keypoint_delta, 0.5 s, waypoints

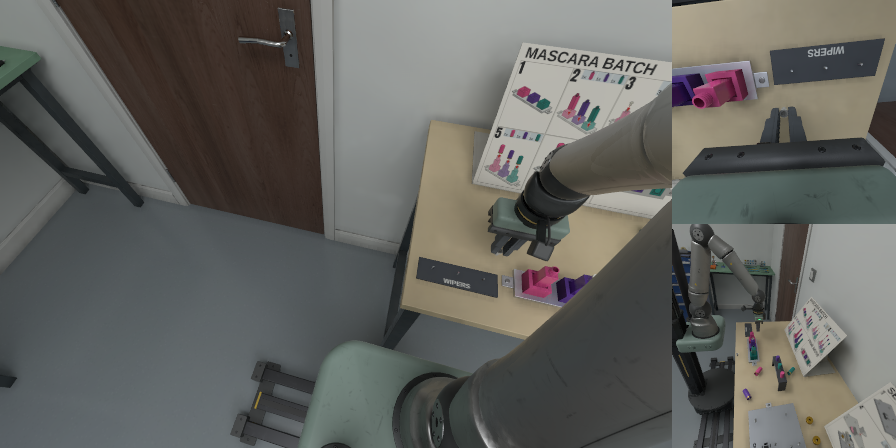R 326 554 293, 0 100 0, -97 0 26, 12. Base. Camera 1458, 0 85 53, 100 0 0

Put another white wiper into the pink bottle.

R559428443489500503512500497 B500500500
